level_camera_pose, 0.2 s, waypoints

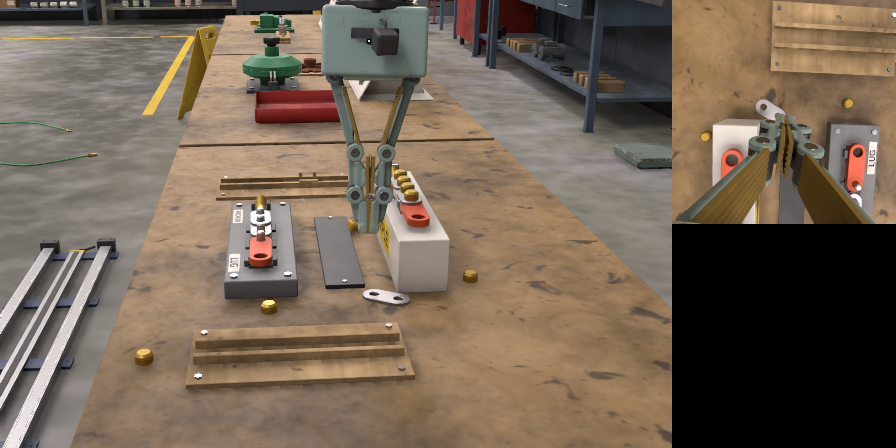R 39 337 971, -2 99 -15, -100 -2 2, 0. Camera 1303, 0 34 94, 100 0 0
R510584493498599485400498502000

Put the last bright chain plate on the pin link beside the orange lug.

R515593487499598480400500503000
